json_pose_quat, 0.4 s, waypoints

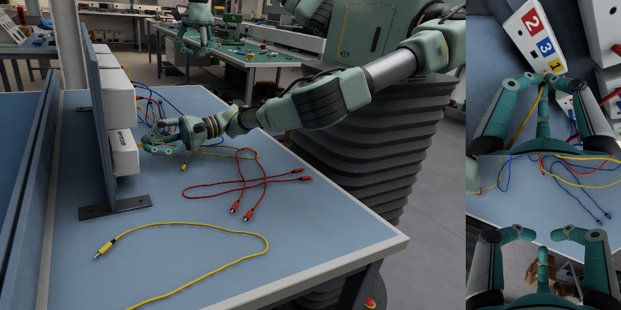R 473 -286 232, 0 0 -100, 0 -100 0, 26, tips 0 -21 132, 18 11 132, -19 10 133. L 677 -57 60, 99 0 -15, 15 0 99, 4, tips 0 10 146, 9 -5 146, -9 -5 146. Base. Camera 791 623 384, -41 -79 -46, -90 42 8
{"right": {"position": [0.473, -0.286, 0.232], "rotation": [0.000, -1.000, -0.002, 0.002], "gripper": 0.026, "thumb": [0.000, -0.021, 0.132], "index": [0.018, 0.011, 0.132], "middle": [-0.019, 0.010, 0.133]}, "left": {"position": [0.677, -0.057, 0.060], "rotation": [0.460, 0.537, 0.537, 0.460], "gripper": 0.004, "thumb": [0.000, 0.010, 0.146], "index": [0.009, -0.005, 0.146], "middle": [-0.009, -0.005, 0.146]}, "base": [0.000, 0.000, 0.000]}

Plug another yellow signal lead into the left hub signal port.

{"right": {"thumb": [0.000, -0.020, 0.132], "index": [0.018, 0.010, 0.133], "middle": [-0.019, 0.010, 0.132]}, "left": {"position": [0.684, -0.055, 0.059], "rotation": [0.472, 0.534, 0.525, 0.465], "gripper": 0.000, "thumb": [0.001, -0.001, 0.140], "index": [-0.004, 0.004, 0.137], "middle": [0.002, 0.001, 0.140]}}
